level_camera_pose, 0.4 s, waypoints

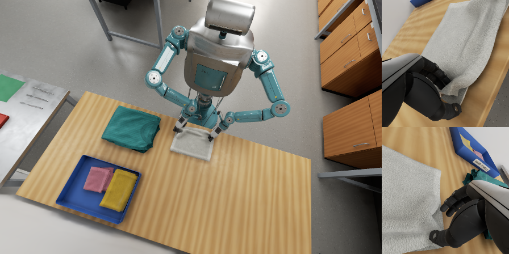R 3 1040 392, 0 100 0, -74 0 -67, 41, tips 15 19 124, 21 75 125, 4 75 125. L 246 1062 349, 5 100 5, 67 -7 74, 41, tips 15 -19 124, 21 -75 125, 4 -75 125. Base. Camera 1887, 7 93 36, 100 -7 0
R501760348500600500426500433041t500500500i500500500m500500500 L561765337505600505567493574041t500500500i500500500m500500500 B500500500

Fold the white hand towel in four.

R500754348500600500438500421042t500499500 L566765341505600505568493573042
